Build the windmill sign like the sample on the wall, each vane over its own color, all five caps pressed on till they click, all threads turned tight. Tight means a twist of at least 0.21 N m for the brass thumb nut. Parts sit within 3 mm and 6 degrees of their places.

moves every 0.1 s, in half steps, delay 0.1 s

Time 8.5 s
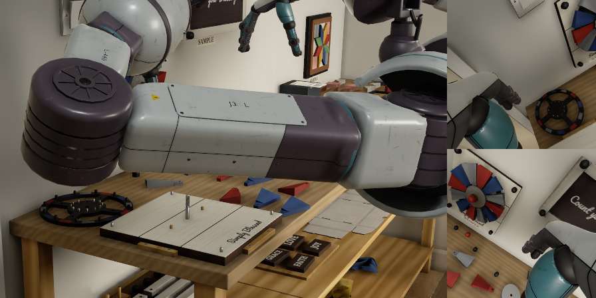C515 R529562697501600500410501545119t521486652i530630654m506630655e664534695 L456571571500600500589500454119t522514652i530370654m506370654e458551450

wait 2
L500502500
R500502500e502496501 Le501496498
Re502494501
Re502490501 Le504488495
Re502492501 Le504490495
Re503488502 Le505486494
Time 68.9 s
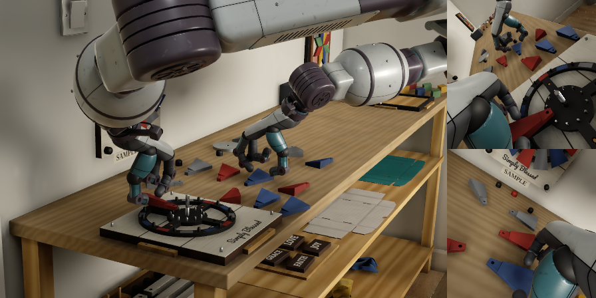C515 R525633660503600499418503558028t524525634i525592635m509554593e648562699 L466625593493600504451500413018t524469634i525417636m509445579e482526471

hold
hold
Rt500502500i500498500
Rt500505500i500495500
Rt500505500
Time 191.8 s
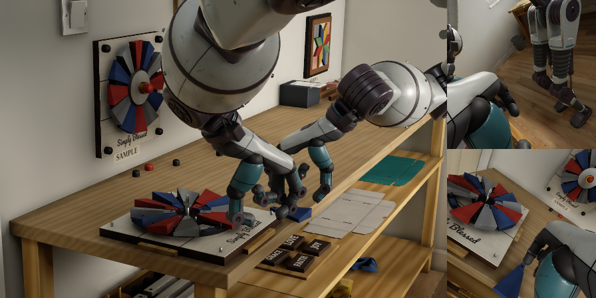C515 R540623599499600499410500543040t522517646i522600647m509554593e634583681 L519610525500600500416500446026t525474634i525410635m509446593e518499421

R498500499e465450529
Re460442529
R498500499e459440527
Re460440525
Re460438522
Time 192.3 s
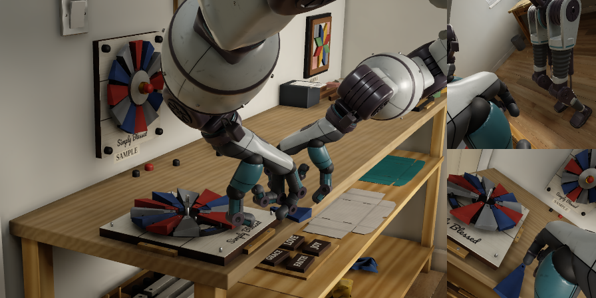C515 R540623599499600500410500543040t522517646i522600647m509554593e626571687 L519610525500600500416500446026t525474634i525410635m509446593e518499421

Re458438521
R498498499e457436517
Re456436514
R498498499e457436513
Re464446507
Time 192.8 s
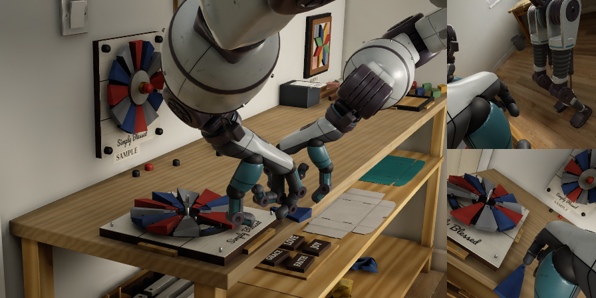C515 R540623599499600500410500543040t522517646i522600647m509554593e615555691 L519610525500600500416500446026t525474634i525410635m509446593e518499421

hold
hold
hold
hold
R496514495500498500500e494502495
R494528488501494498500e487508490
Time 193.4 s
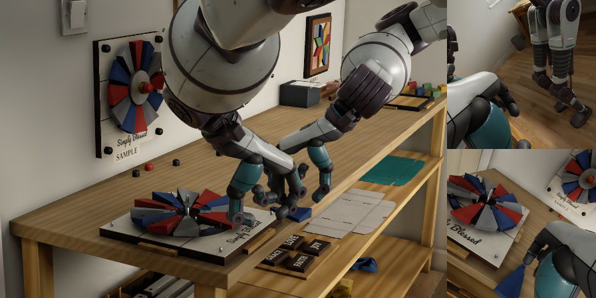C515 R540623599500600500410500543040t522517646i522600647m509554593e611549692 L519610525500600500416500446026t525474634i525410635m509446593e518499421

R493536487e489514489
R495532491500496500500e495516491
R497528498e501514493
R499524502
R495514514
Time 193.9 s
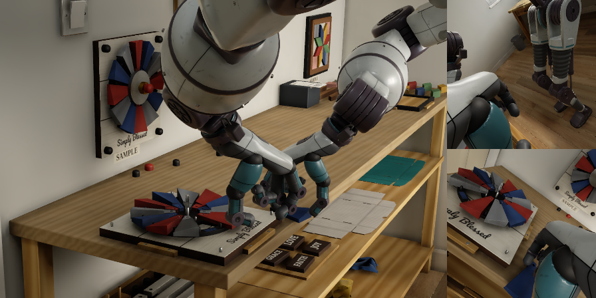C515 R539630596500600500408500540040t522517646i522600647m509554593e609551690 L519610525500600500416500446026t525474634i525410635m509446593e518499421

R489506524
R486500532
R486500532e512482514
R486500532e510480513
R484500533
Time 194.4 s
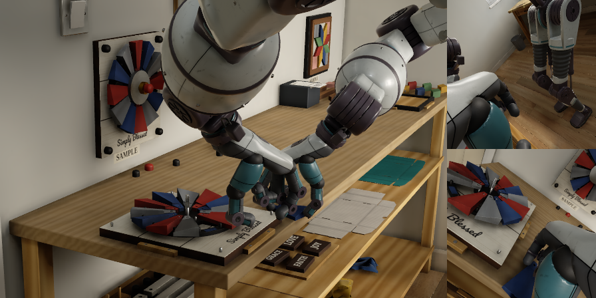C515 R536632602500600500408500540040t522517646i522600647m509554593e612550692 L519610525500600500416500446026t525474634i525410635m509446593e518499421

R484498533
R487500533
R487500533
R486500532e510482510
R483498532e507480511
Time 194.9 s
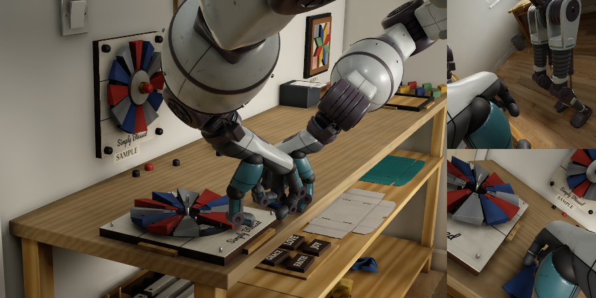C515 R533632610500600500408500540040t522517646i522600647m509554593e616547696 L519610525500600500416500446026t525474634i525410635m509446593e518499421

R484498533e510484510
R487502533e513490510
R487496530e510486510
R492482517502496501500
R499468502502492501500
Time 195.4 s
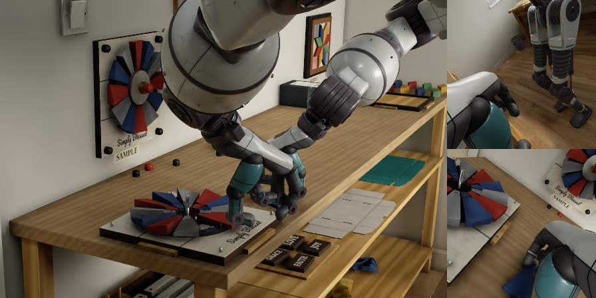C515 R529632618500600500408500540040t522517646i522600647m509554593e618542698 L519610525500600500416500446026t525474634i525410635m509446593e518499421

R498470499502478501500
R495486504502466501500t501501497i501498497e517460518
R494496508500458503500t502505491i502495492e520456520
R493500509500454503500i502495492e520454520
R493502509499454502500t501504492i501496492e517456518
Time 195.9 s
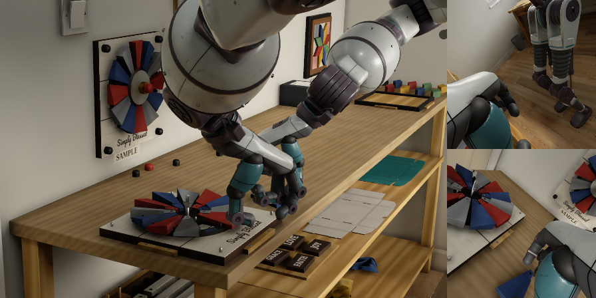C515 R528627619499600501402499519036t523519642i523597643m509554593e620534702 L519609525500600500416500446026t525474634i525410635m509446593e518499421

R493500509499454502500t500502499i500499500e513452515
R494500508498454503500t501506499i501494499m500500498e506448512
R493500509498454503500t501501497i501498498m500500501
R493500509498454503500t500502500i500497498m499500500
R491500508499452502500t500506498i501493496m500500497
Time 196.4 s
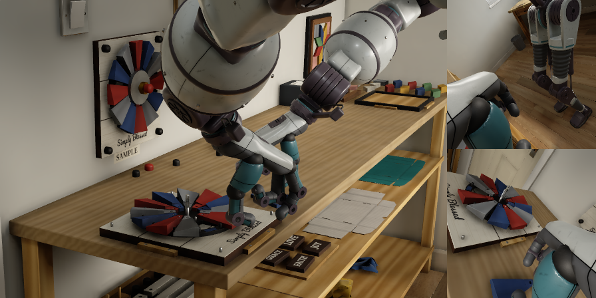C515 R526627622496600500402496479026t524526635i525590637m509554592e622522705 L519610525500600500416500446026t525474634i525410635m509446593e518499421

R492500507499452502500t500499499i500502499m500501500
R491500508499454502500m500500501
R492500507497458500500t500496499i499505501
R492500507497464500500m500500501
R495500506497478500500
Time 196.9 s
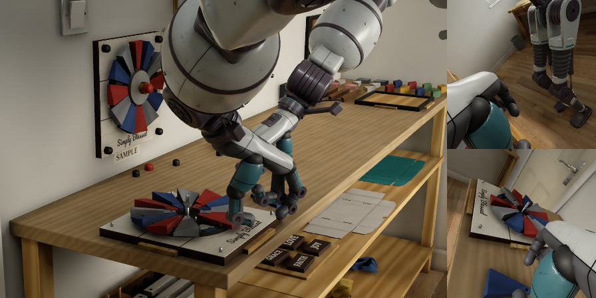C515 R524627624494600497418494443027t524525633i525591635m508554592e611502702 L519610525500600500416500446026t525474634i525410635m509446593e518499421

hold
hold
R500500500501500498500
hold
hold
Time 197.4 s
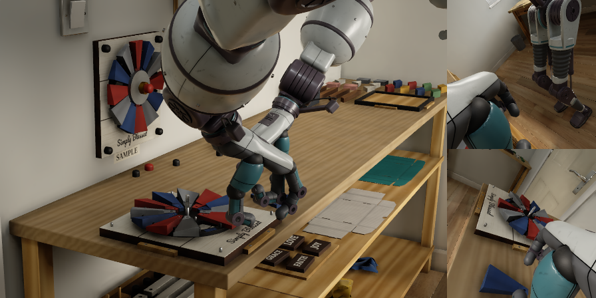C515 R523627625495600496424493435028t524525633i525591635m509554593e605495698 L519609525500600500416500446026t525474634i525410635m509446593e518499421

R500500500
hold
R508502496500494500500
R518506486500484500500
R525514481500476500500
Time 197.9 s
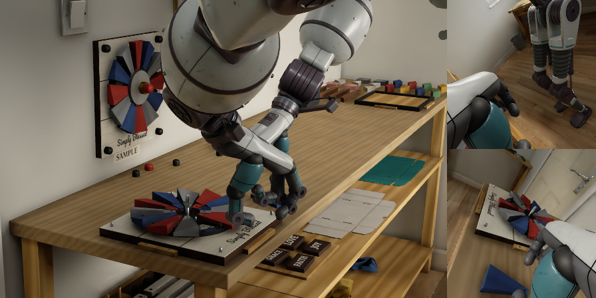C515 R524628624495600496425494434028t524525633i525591635m509554593e604494698 L519610525500600500416500446026t525474634i525410635m509446593e518499421

R523522480500476500500
R519532485500482500500
R511536493500490500500
R505530496
R500514500
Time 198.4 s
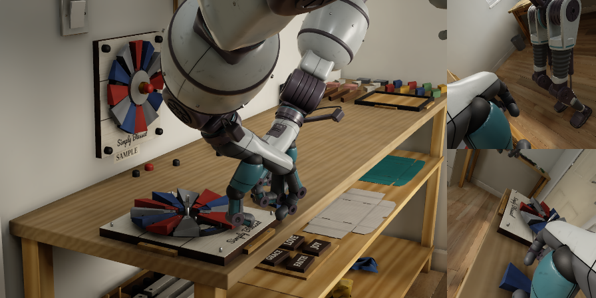C515 R529634621495600495437493423028t524525633i525591635m509554593e599494694 L519610525500600500416500446026t525474634i525410635m509446593e518499421

hold
R500500500
Rt500502500i500498500
Rt500505500i500495500
hold
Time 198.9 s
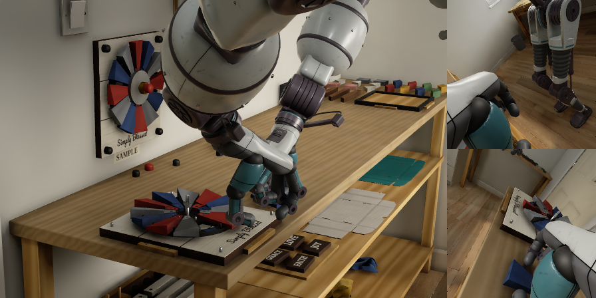C515 R529635620495600495437493422027t524525633i525591635m509554593e598496694 L519610525500600500416500446026t525474634i525410635m509446593e518499421

Rt500504500i500495500
Ri500495500
Rt500502500i500495500
Rt500502500i501495500
Rt500501499i500498499
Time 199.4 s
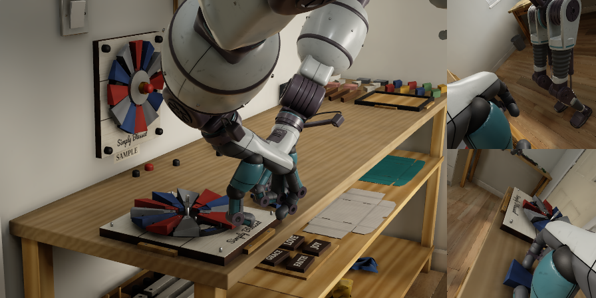C515 R529635620495600495437493422018t524531633i526583635m509554593e598496694 L519610525500600500416500446026t525474634i525410635m509446593e518499421

Rt501507497i501492496m500500497
Rt501514495i502487494m500499496
R500500500t502515495i503485493
R500494500t502517494i503483493m500500496
R500486500m500500496
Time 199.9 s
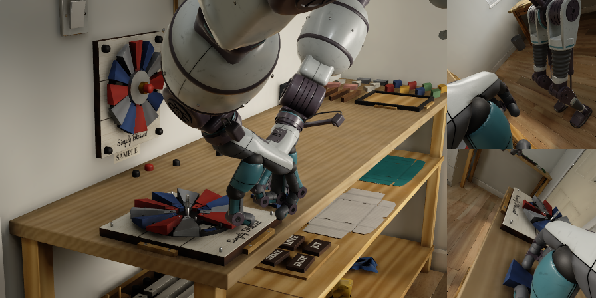C515 R529635621495600495437493422016t524532633i526582635m509554589e598495694 L519610525500600500416500446026t525474634i525410635m509446593e518499421

R500474500i503482492m500500496
R500470500m500500496
R500478500
Rm500500496
R500498500 L500500500
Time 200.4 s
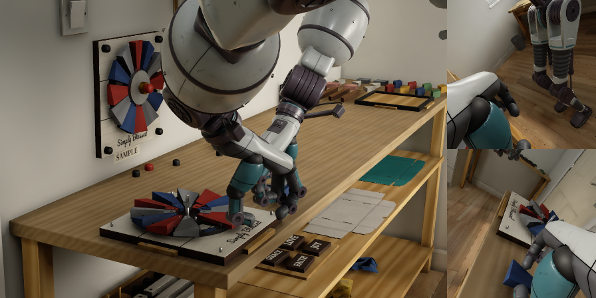C515 R529630621495600495437493423016t524532633i526582636m509554583e599490694 L519609525500600500416500446026t525474634i525410635m509446593e518499421

Rm500501497
hold
hold
Lt500500501i500499503m499500501
Lt500506509i500491512m499498514
Lt500520518i502476519m498485539
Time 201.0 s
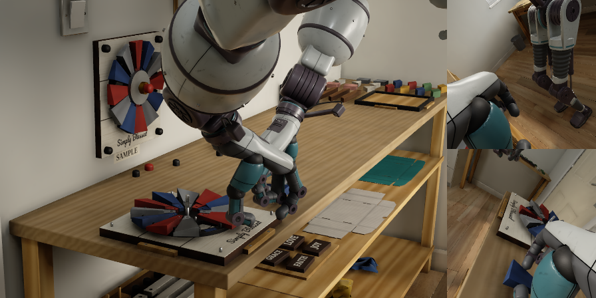C515 R529630621495600495437493423016t524532633i526582636m509555579e599490694 L519609525500600500416500446026t525474634i525409636m509446593e518499421

Lt501530517i505467514m499449556
Lt500531508i508474505m501435545
Lt498519501i507487500m502447520
Lt497508499m502469502
Lt497504499i501499500m501486499
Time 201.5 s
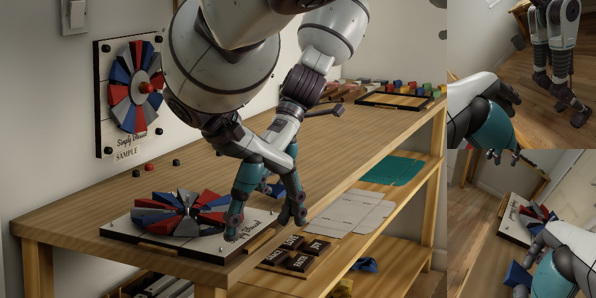C515 R529630621495600495437493423016t524532633i526582636m509555579e599490694 L519609525500600500416500446112t524510653i532372654m508384655e518499421

hold
Lm500497500
hold
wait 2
R495472494
R488442486498502499500
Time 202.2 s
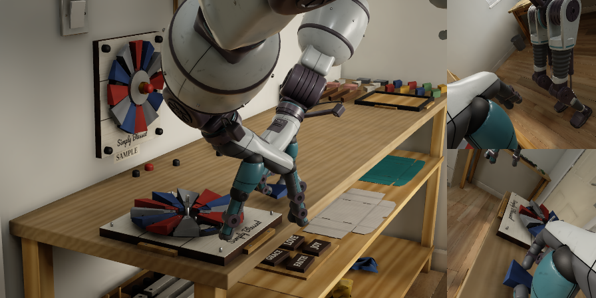C515 R529630621495600495437493423016t524532633i526582636m509555579e599490694 L519609525500600500416500446119t521514652i533371654m509370654e518499421

R474412465497506498500
R463408443492510497500
R447410424491514495500
R440420418489518494500
R433430410486518495500
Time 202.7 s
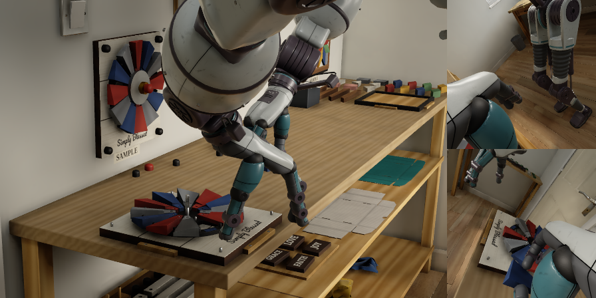C515 R522610610497600492432492427016t524532633i526582636m509555579e595475687 L519609525500600500416500446119t521514652i533371654m509370654e518499421

R433440407485518496500
R434454406487518497500
R437472405488518499500
R443500410488516499500e465588496
R450528418490514500500e466616499
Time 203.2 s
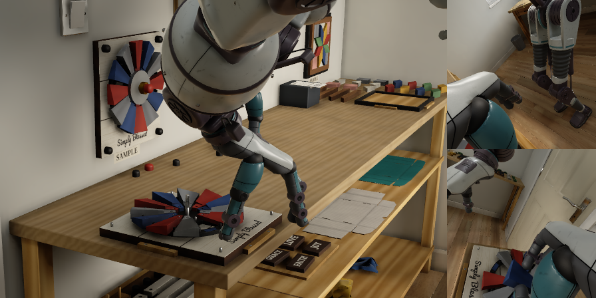C515 R505597586499598482421488440016t524532633i526582636m509555579e584474678 L519609525500600500416500446119t521514652i533371654m509370654e518499421

R461552432492512501500e473630502
R473570444494508501500e480638503
R481576460496506502500e487628500
R489578469
R496574476
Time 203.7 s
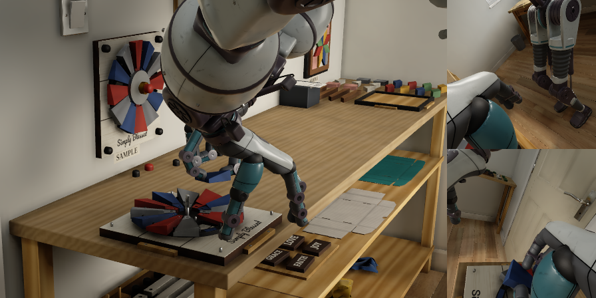C515 R496609568499597476416486448016t524532633i526582636m509555579e576501676 L519609525500600500416500446119t521514652i533371654m509370654e518499421

R498562483
R501538493
R501516498
hold
hold
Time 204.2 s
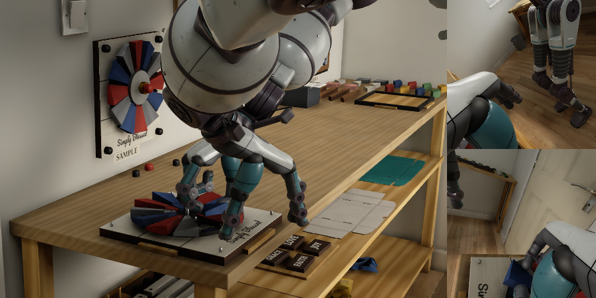C515 R495621565498597475416485448016t524532633i526582636m509555579e575517674 L519609525500600500416500446119t521514652i533371654m509370654e518499421

R500506503
R499512504
R499512504
R499508502
hold
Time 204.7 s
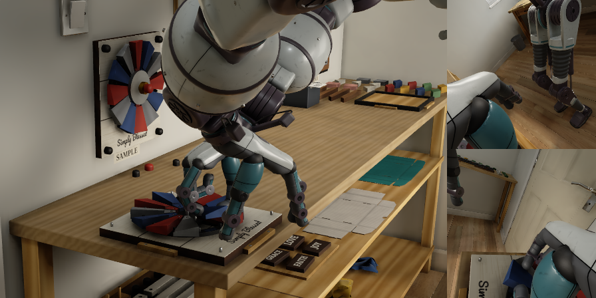C515 R495623565498597475416485448016t524532633i526582636m509555579e575518675 L519610525500600500416500446119t521514652i533371654m509370654e518499421

hold
hold
R502502501
R502504501
R500504500
R499504502
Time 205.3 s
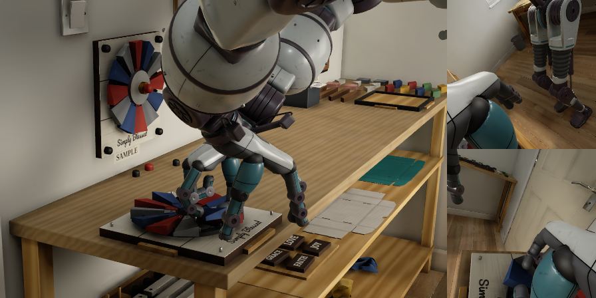C515 R495624565498597475416485448016t524532633i526582636m509555579e576519675 L519609525500600500416500446119t521514652i533371654m509370654e518499421

R500504500
R500506500
hold
hold
hold
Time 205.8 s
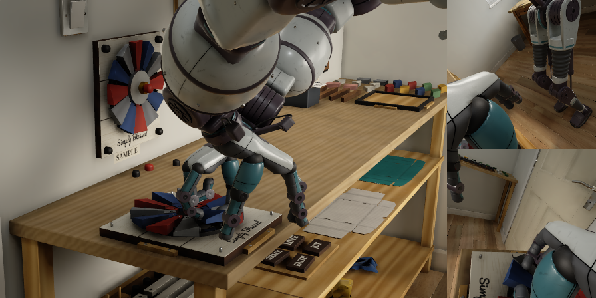C515 R495625565498597475416485448016t524532633i526582636m509555579e576520674 L519609525500600500416500446119t521514652i533371654m509370654e518499421

R500498500
R500494500
R500494500
R500496500
hold
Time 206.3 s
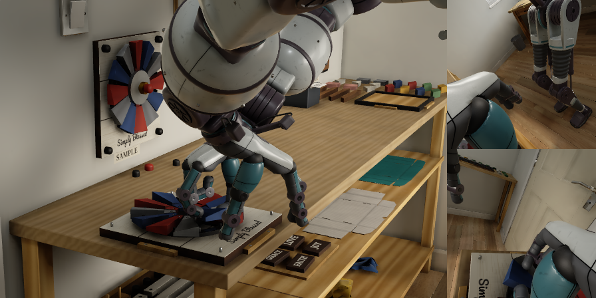C515 R495624565498597475416485448016t524532633i526582636m509555579e576520675 L519609525500600500416500446119t521514652i533371654m509370654e518499421

Rt501516494i504481490m500501499
hold
hold
hold
hold
R498502499
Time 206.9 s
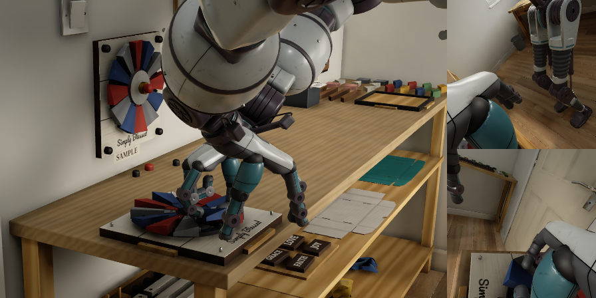C515 R495624565498597475416485448017t524532634i526582636m509556578e576519675 L519609525500600500416500446119t521514652i533371654m509370654e518499421

R500504500
R500506500
hold
R500502500
hold
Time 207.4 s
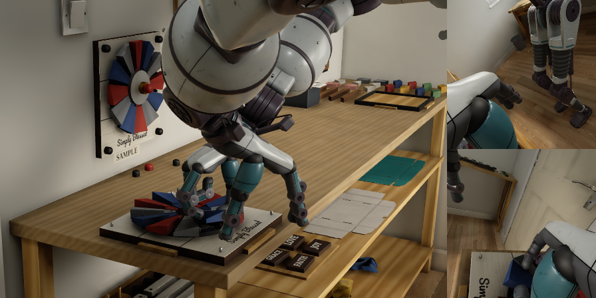C515 R495625565498597475416485448017t524532634i526582636m509556578e576520674 L519609525500600500416500446119t521514652i533371654m509370654e518499421

hold
R500496500
R500494500
R502492501
R503494502
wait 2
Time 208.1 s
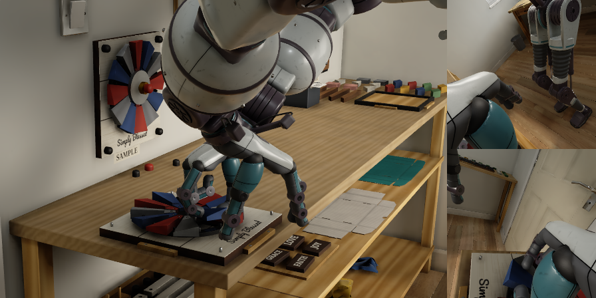C515 R496624565498597475416485448017t524532634i526582636m509556578e576519675 L519609525500600500416500446119t521514652i533371654m509370654e518499421

hold
R501500498
hold
R503502500
R502506501
R500508500
R500506500
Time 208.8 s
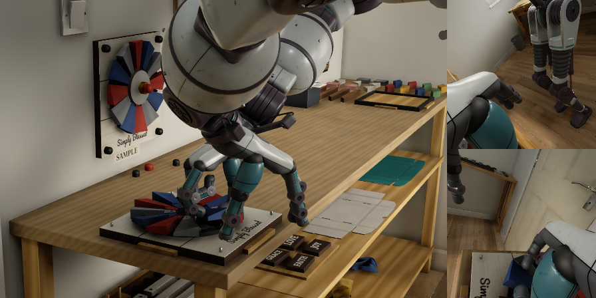C515 R496624565498597475416485448017t524532634i526582636m509556578e576520675 L519609525500600500416500446119t521514652i533371654m509370654e518499421

hold
hold
hold
R497504500500504500500t503517493
R496506499500508500500t502513495i502485493
Rt501505499i501495498
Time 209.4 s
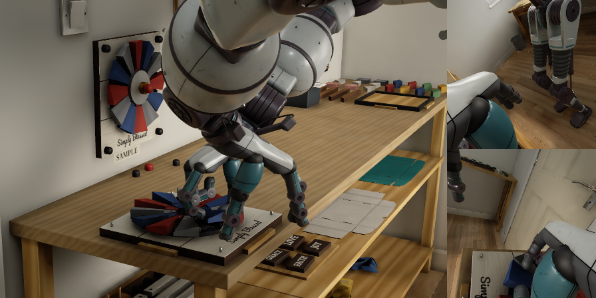C515 R496625565498597476415485449017t524532634i526582636m509556578e577521675 L519609525500600500416500446119t521514652i533371654m509370654e518499421

Rt500499500i500501500
hold
Rt500498500i500502500
Rt500498500i500502500
Rt500495501i500504500
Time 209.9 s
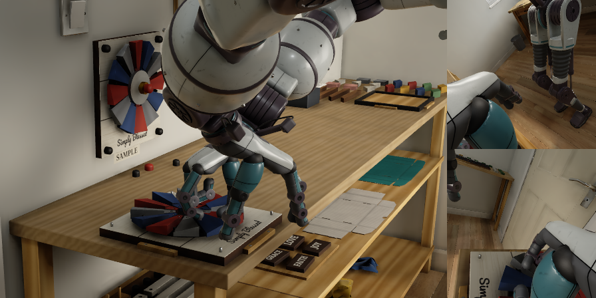C515 R495625565497597476414485451017t524532634i526583636m509556578e577524676 L519609525500600500416500446119t521514652i533371654m509370654e518499421

Rt499493500i499506500m500499504
Rt500493500m500498508
Ri499502499m500498509
R502500501t500497500m500499509
R504486505499496502500m500500506
